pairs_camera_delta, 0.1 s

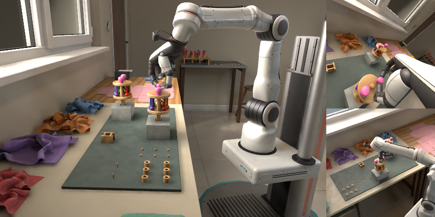R -11 -79 989, -2 95 30, -52 -26 81, 11, tips 24 43 155, 25 86 157, 9 64 89, -14 61 80, -31 59 72. Base. Camera 410, 1 -95 -30

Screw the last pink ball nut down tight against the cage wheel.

position x=+0 y=+1 z=+0 rotation rx=+0.1 ry=+0.0 rz=-0.3 grip=+2 thumb thumb_x=+0 thumb_y=-2 thumb_z=+0 index index_x=+0 index_y=+2 index_z=+0 middle middle_x=+0 middle_y=+0 middle_z=+0 ring ring_x=+0 ring_y=+0 ring_z=+0 little little_x=+1 little_y=-1 little_z=+0 | base forward=+0 left=+0 turn_left=+0.0
